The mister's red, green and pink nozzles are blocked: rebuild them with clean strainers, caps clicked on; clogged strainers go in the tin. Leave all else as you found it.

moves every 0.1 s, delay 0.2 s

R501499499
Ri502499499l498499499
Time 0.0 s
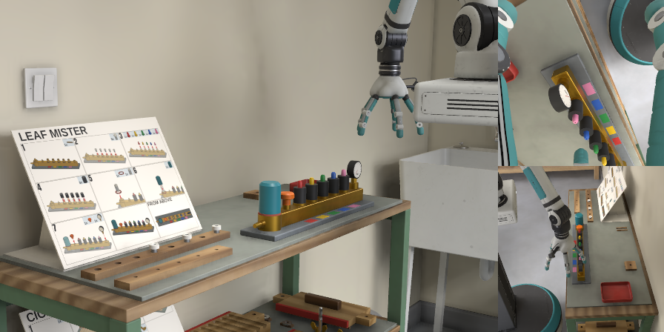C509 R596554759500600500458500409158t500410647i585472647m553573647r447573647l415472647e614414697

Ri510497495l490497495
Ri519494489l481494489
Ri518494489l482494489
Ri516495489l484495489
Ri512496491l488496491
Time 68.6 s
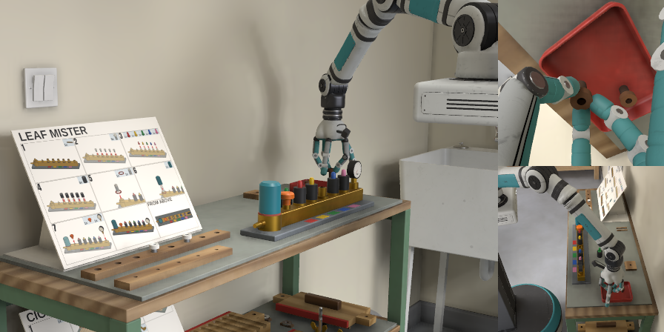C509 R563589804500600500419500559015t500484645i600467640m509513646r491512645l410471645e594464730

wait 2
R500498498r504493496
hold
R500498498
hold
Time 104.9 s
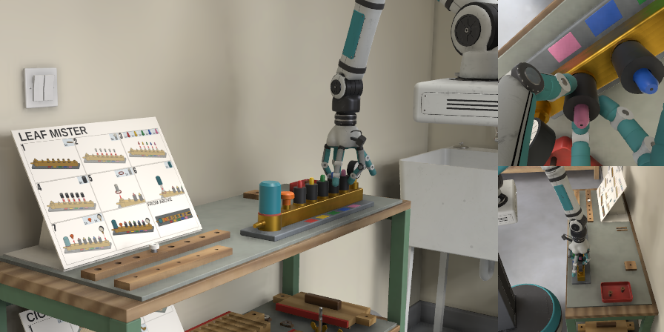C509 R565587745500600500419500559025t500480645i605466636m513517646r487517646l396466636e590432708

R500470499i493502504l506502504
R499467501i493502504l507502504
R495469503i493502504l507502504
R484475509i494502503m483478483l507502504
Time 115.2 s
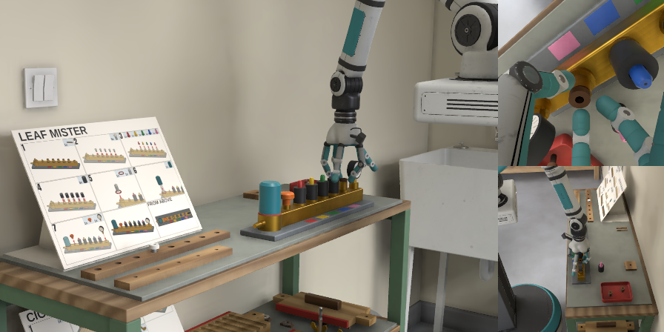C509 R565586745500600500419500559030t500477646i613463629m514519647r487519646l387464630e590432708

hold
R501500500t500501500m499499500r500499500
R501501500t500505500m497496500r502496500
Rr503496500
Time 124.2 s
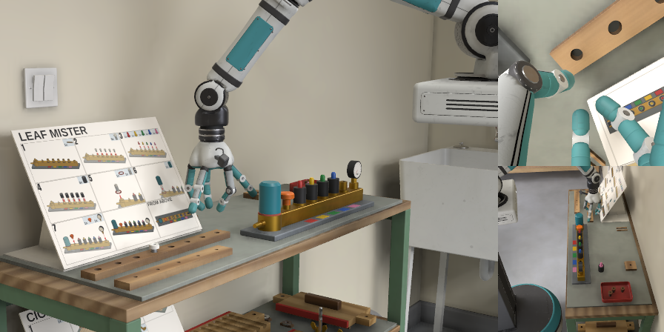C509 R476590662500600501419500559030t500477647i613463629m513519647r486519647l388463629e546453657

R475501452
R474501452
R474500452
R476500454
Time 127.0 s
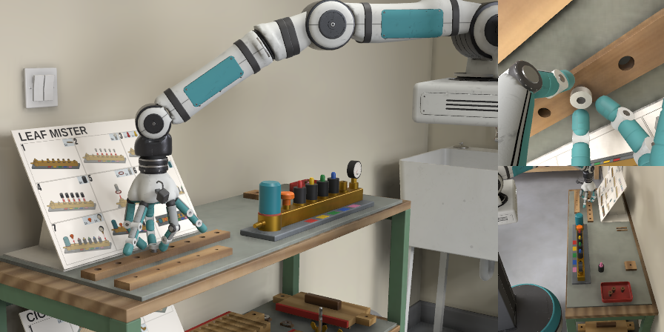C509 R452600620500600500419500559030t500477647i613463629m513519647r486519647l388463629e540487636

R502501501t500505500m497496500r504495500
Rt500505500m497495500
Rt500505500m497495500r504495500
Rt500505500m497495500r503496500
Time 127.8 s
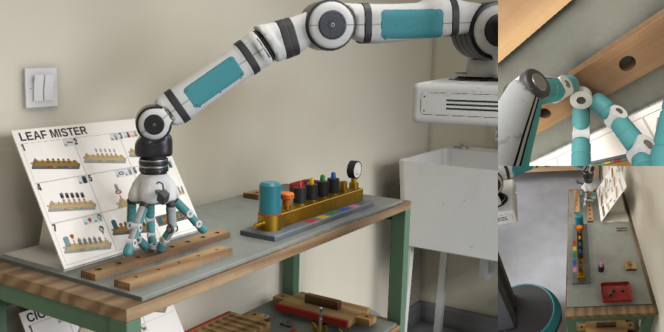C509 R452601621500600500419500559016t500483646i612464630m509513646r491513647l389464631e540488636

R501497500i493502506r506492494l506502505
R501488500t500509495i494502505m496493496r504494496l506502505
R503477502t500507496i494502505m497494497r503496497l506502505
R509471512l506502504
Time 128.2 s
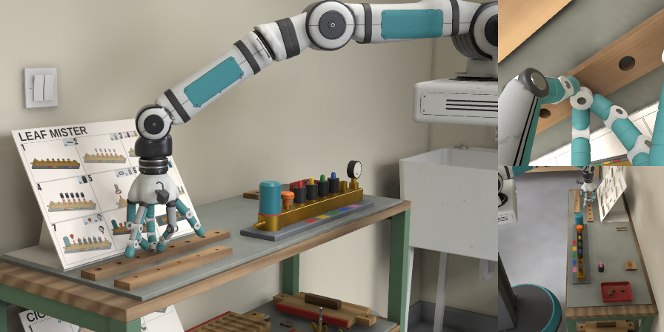C509 R452599620500600500419500559015t500484646i605466636m509513646r491512646l395466636e540486636

R517471523l505502503
R523473532l504502502
R527477538t500508495m497493496r504495497l505502503
R530481542l506502503
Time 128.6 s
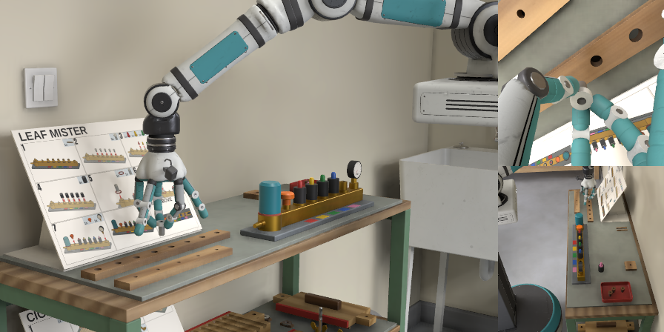C509 R459586631500600500419500559015t500484646i601467640m509513646r491512646l403469641e542467641

R531484543t500509495m496492495r504494496l506502503
R531486543t500511495m495491495r505493496
R531488543t500509495i499500501m496492495r504494496l504501502
R532490543t500508496m497493496r503495497
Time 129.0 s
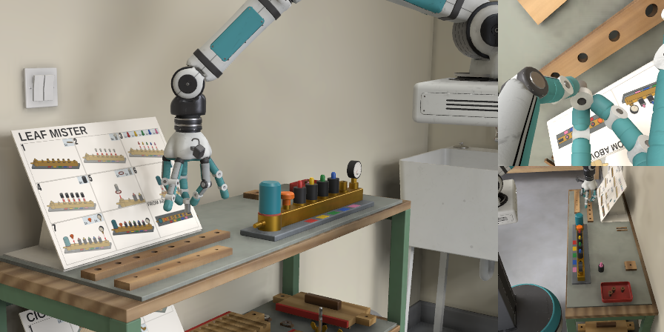C509 R470580648499600500419500559015t500484645i600467640m509513646r491512646l409470644e548450650

R533490542t500507496r503496498
R535490541
R536491540
R538492538
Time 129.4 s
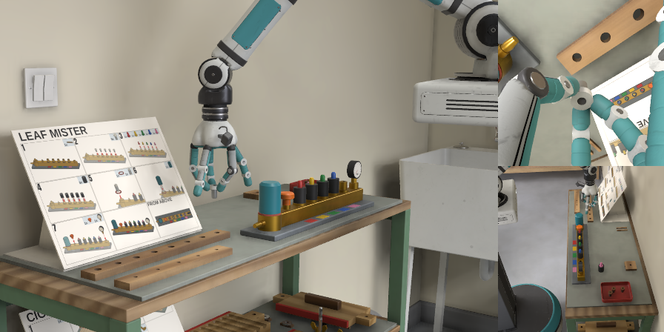C509 R487576669500600500419500559015t500484646i598468641m509513646r491512646l411471645e555439660

R539492537t500509495r504494496
R539492537m496492496
R540493537
R540494537t500508496m497493496r503495498
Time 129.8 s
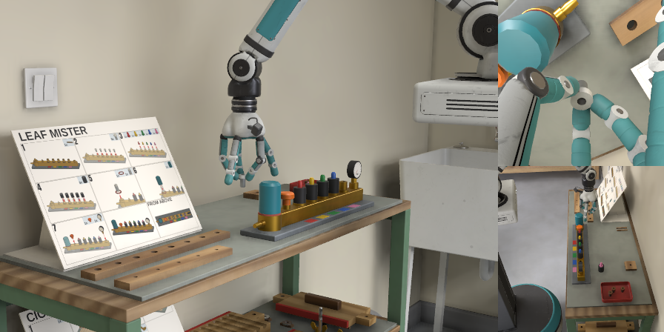C509 R503573685499600500419500559015t500484645i598468641m509513646r492512646l411471645e563430668

R539495537r502496498
R539495537
R540496537m496492496r504494497
R540495537m497493496r503495497
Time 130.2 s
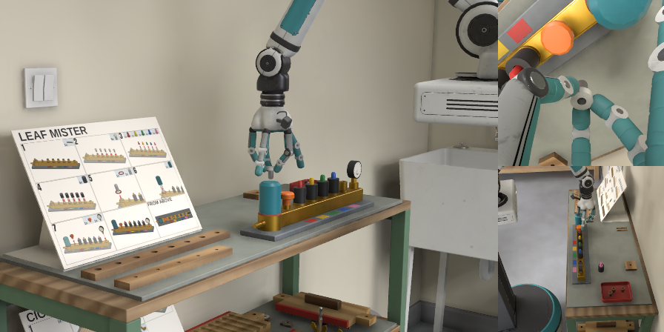C509 R518571700500600500419500559015t500484646i598468641m509513646r491512646l411471645e572424676

R540495537t500510495m496492496r504494497
R540496537t500511494m495491495r505493496
R539496537m495490494r505493495
R539498537t500511494
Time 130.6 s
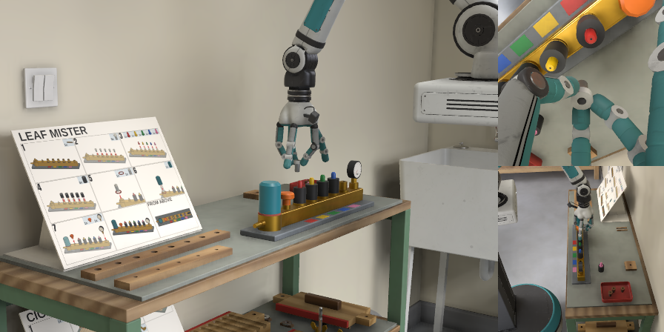C509 R535569716499600500419500559015t500484646i598468641m509513646r492512646l411471645e581421684

R539501537
R539504537
R538508536
R535514534
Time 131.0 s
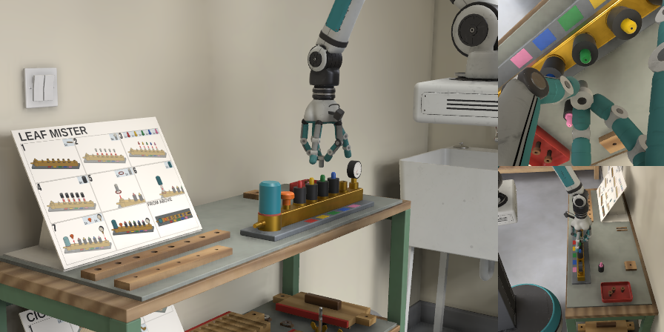C509 R554570735499600500419500559014t500484646i598468641m509513646r492512646l411471645e589421693

R530518530
R519519519
R508516507
R502509501t500510495m496492496r503495498
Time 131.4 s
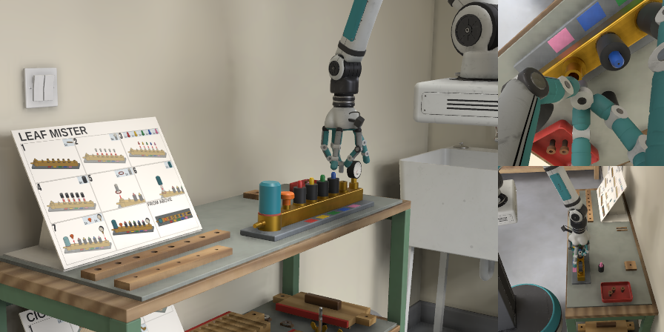C509 R565578746500600499419500559014t500484646i598468641m509513646r492512646l411471645e593426704

Rt500508496m497493496r502497498
R501499499
Rr502496498
hold
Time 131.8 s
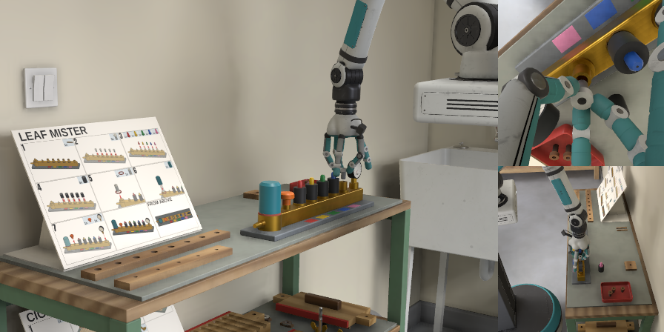C509 R565580746500600500419500559015t500484646i598468641m510513646r491512646l411471645e592428705

hold
R500500499
R500500498
hold
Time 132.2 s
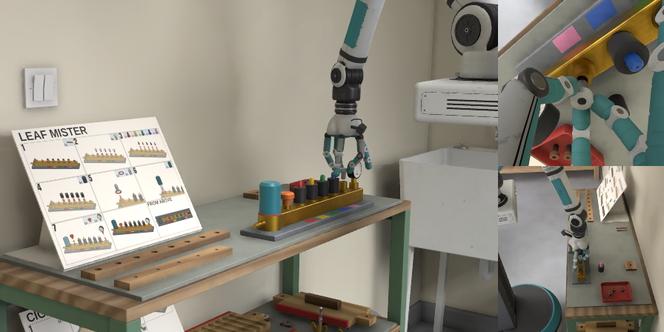C509 R565580746500600500419500559015t500484646i598468641m510513646r491513646l411471645e592428705

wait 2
R501500500
R501501501
R502502501
R502502500
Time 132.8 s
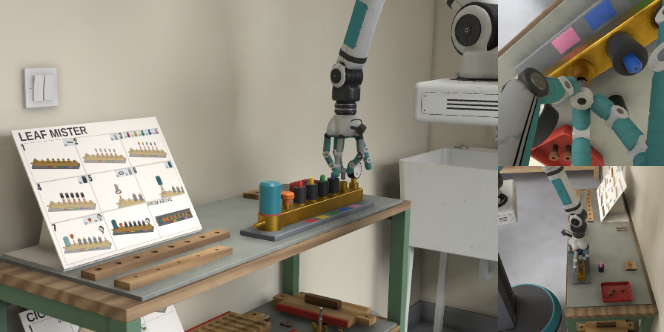C509 R565580746500600500419500559015t500484646i598468641m510513646r491513646l411471645e592428705

R501502500
R501502500
R501502499
R500502499
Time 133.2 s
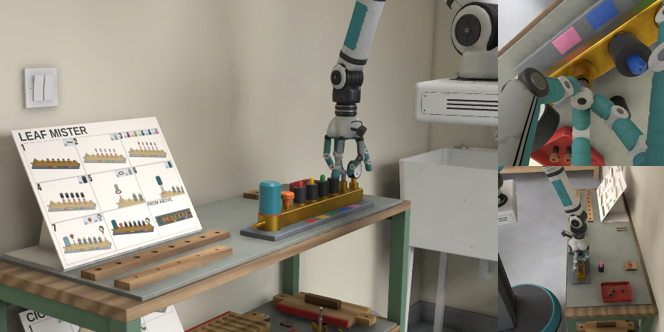C509 R565582746500600500419500559015t500484646i598468641m510513646r491513646l411471645e591429706

R500502500
R501501500
R501502500
R501504499
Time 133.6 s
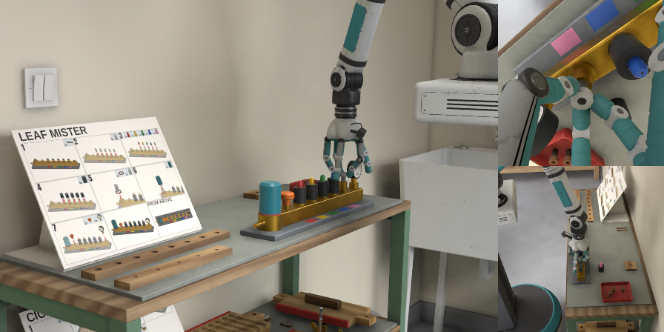C509 R565583746500600500419500559015t500484646i598468641m510513646r491513646l411471645e591430707

R501505499
R501505499
R501504500
R501504500
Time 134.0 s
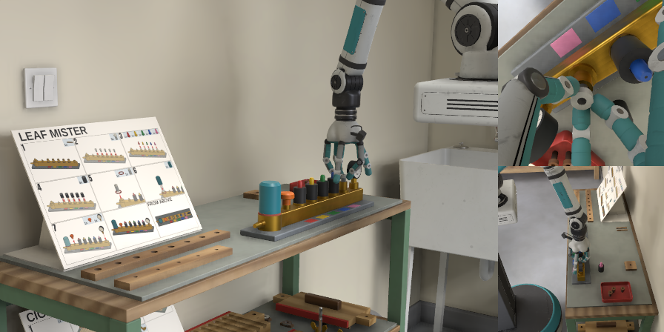C509 R565585746500600500419500559015t500484646i598468641m510513646r491513646l411471645e590431708

R501504499
hold
hold
Rt501507496m497493497
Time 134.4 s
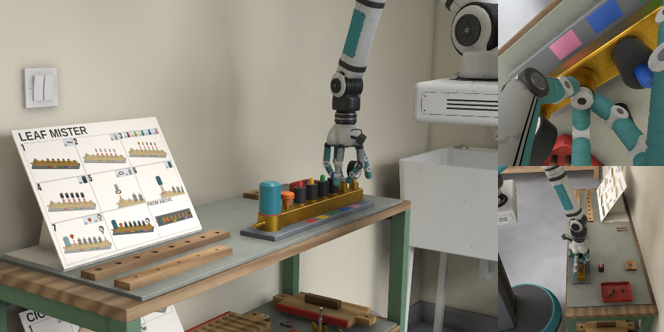C509 R565587746500600500419500559015t500484646i598468641m510513646r491512646l411471645e590432709

Rt500503498i501500500m499497499r501498499
Rt500499500m500500499r500501500
R500499499m500500499
Rm501501500r499501500
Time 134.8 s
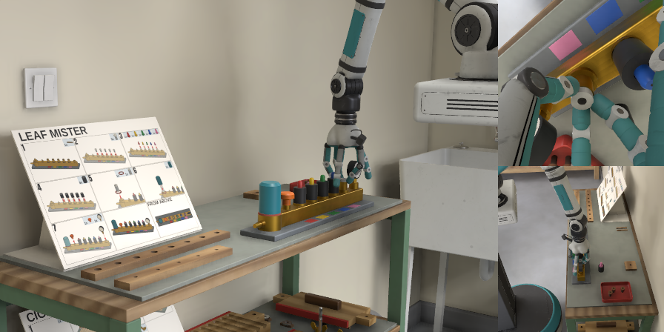C509 R565587746500600500419500559017t500483646i598468641m510514646r491513646l411471645e590432709

R501499500t500499500i499500501
R501498500t500498500m501502500r498502500
R501496500t500495500i502499499m503504500r497504500l496499498
R499487500i508498494r496504500l487496492
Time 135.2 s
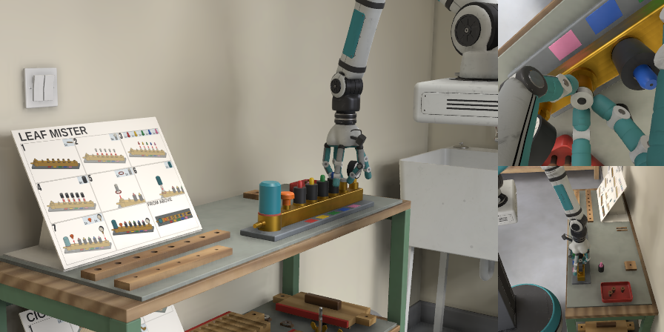C509 R565587746500600500419500559020t500481646i598468641m511515646r490514646l411471645e590432709

R496479503i506498496l482494489
R485480511i510497492r498502500l484495490
R473487520i506498495l488496491
R465502526i506498495
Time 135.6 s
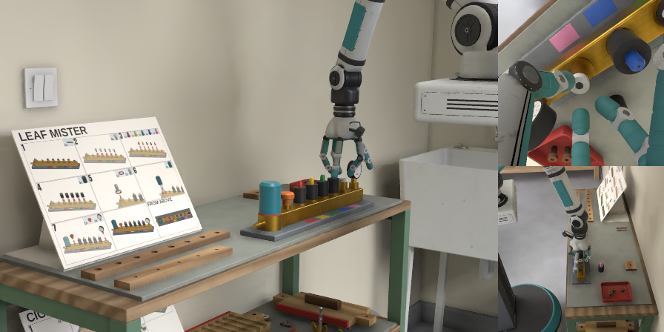C509 R560579749500600500419500559029t500477646i606465635m513519646r486518646l393465634e591429706

R464515527i506498495l496499496
R472517521
R482511513
R492505506
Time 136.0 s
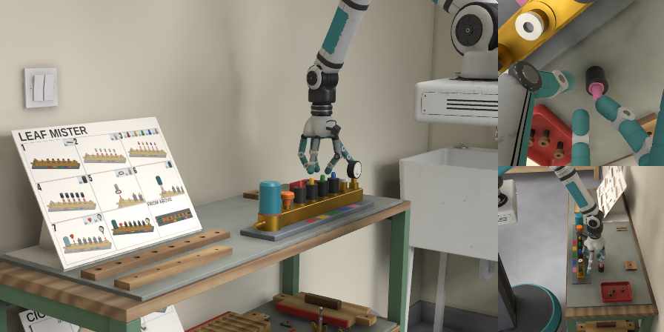C509 R547584759501600499419501559030t500477646i611464631m513519646r486519646l390464632e583439710

Rl498499498
hold
hold
R500499500l496499496
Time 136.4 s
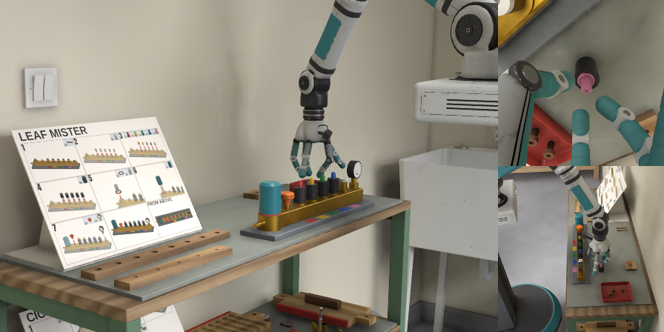C509 R545586761500600500419500559030t500477646i611464631m513519646r486519646l391464632e582442711

hold
R500501500
R497508501
R494515503
R495517503
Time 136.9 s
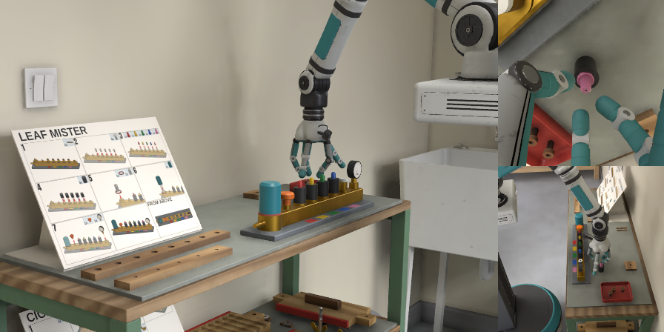C509 R544587761500600500419500559030t500477646i611464631m513519646r486519646l390465632e581443712

R499515501
R501509499
hold
hold
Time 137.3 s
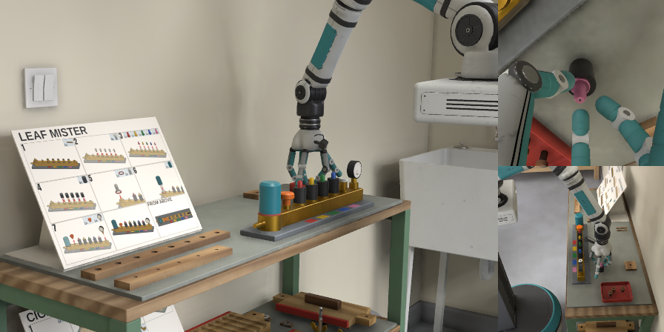C509 R543594762500600500419500559030t500477646i611464631m513519646r486519646l390465632e579448714

Rt500501500r501499500l497499497
Rt500504500m498497500r503497500
R501500499
Rt500504500m498497500r503496500
R501499499t500504500m498497500r503496500
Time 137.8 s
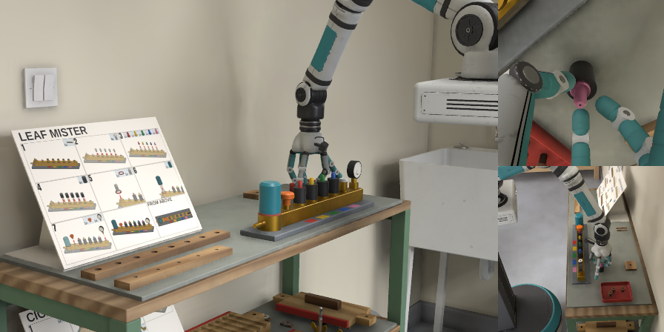C509 R543594762500600500419500559026t500479646i611464631m513518646r488517647l390464632e579449714

Rt500504500m498497500r503496500
Rt500504500m498497500r503496500
Rt500504500m497496500r503496500
Rt500504500r503496500
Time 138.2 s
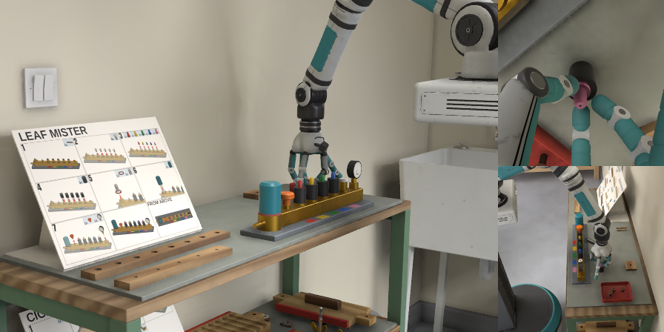C509 R543594762500600500419500559016t500484646i611464631m510514646r491513647l390464632e579449714

Rt500504500m497496500
Rt500499500m497496500r500499499
Rt500504498i501500499m498497498r503495497l498499498
Rt500509494i498501502m496495495r506492494l501500501
